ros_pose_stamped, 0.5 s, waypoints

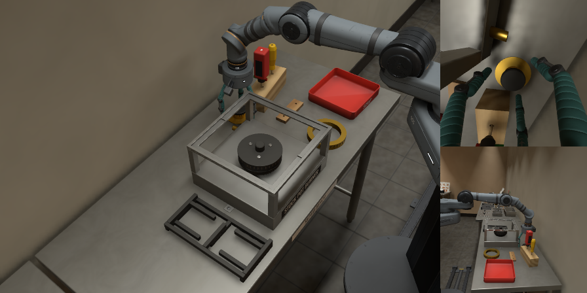R 584 -398 31, 2 -1 -100, 94 34 1, 102. Base. Camera 609 791 1087, 3 -69 -72, -100 3 -7
pose: {position: {x: 0.5841, y: -0.3983, z: 0.0306}, orientation: {x: 0.577, y: 0.817, z: 0.002, w: 0.009}}
gripper: {position: 0.1021}
base: {forward: 0.0000, left: 0.0000, turn_left: 0.000}

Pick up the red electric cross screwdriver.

pose: {position: {x: 0.5836, y: -0.3975, z: 0.0363}, orientation: {x: 0.577, y: 0.817, z: 0.003, w: 0.007}}
